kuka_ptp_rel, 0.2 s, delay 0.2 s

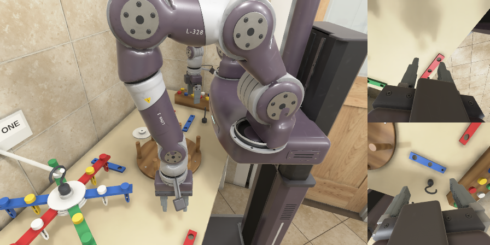R joints 54 20 40 124 1 -4 -72, 193 -372 965, 0 0 -100, 29 -96 0, 94. L joints 10 33 38 125 -3 -16 -96, 259 220 922, -1 -2 -100, -100 -1 1, 46. Torso joints 840. Base. Camera 235 596 1465, 0 -83 -56, -100 -1 1

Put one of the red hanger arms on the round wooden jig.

R: PTP_REL {A1 0.07, A2 0.09, A3 -0.02, A4 -0.10, A5 -0.08, A6 0.06, A7 0.01}
L: PTP_REL {A1 7.69, A2 5.55, A3 -1.27, A4 -3.07, A5 0.33, A6 -1.16, A7 -14.27}
